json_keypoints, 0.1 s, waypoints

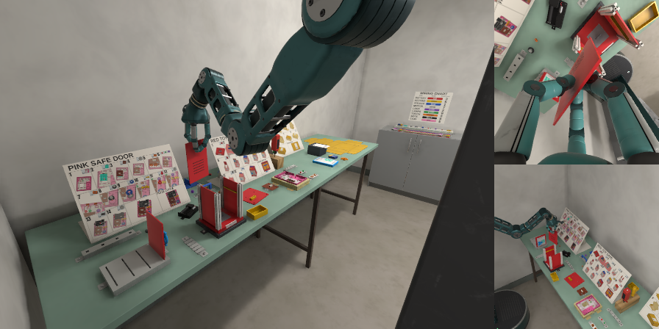R 624 -40 328, 0 2 -100, -93 -36 -1, 0, tips 0 -11 153, 6 3 152, -7 4 151. Base. Camera -96 319 559, 72 -60 -35, -63 -77 1
{"arm": {"points": [624.8, -43.3, 447.7, 633.9, -36.8, 327.8, 615.0, -44.0, 327.7], "thumb": [0.0, -10.7, 152.6], "index": [6.0, 3.5, 151.7], "middle": [-6.6, 3.8, 150.6]}, "base": [0.0, 0.0, 0.000]}

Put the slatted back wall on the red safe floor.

{"arm": {"points": [635.4, -95.9, 443.4, 644.7, -94.2, 323.4, 625.0, -97.1, 323.5], "thumb": [0.0, 5.3, 143.6], "index": [-8.1, -4.6, 142.6], "middle": [4.4, -2.2, 143.6]}, "base": [0.2, 0.0, -0.001]}
